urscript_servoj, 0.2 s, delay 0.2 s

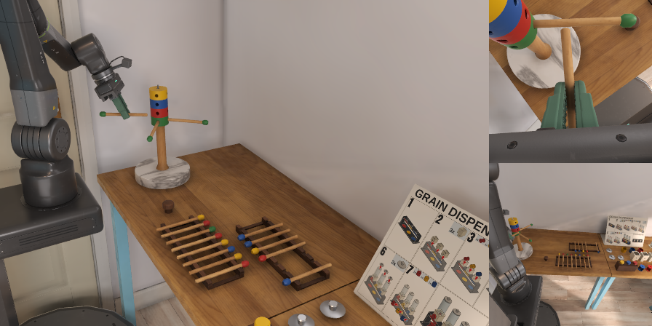R joints -51 1 127 -31 53 102, 328 96 256, 35 -22 -91, -53 -85 0, 9. Torso joints 484. Camera -113 -1326 800, 48 76 -44, 85 -52 2
servoj([-0.8847, 0.0232, 2.2157, -0.5417, 0.9194, 1.7752])
rq_move(235)
set_torso([0.484])

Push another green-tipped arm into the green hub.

servoj([-0.9739, 0.0746, 2.2350, -0.5414, 0.9015, 1.9129])
rq_move(255)
